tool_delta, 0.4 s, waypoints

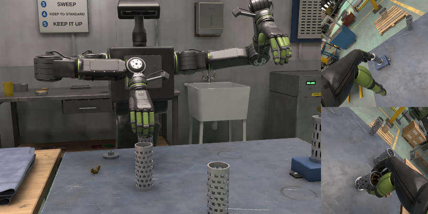R -50 267 1041, 0 100 6, 23 6 -97, 42, tips 15 14 124, 21 70 125, 4 72 126, -12 63 121, -27 65 109. L 376 43 1131, 0 100 1, -24 -1 97, 96, tips 15 12 123, 21 -106 124, 4 -106 125, -13 -107 122, -28 -104 102. Base. Camera 394, 0 18 98, 100 1 0

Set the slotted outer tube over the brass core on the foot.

R500503500500500500485t502527494i499484496m501489497r500499500l500500500 L500500500 B500500500
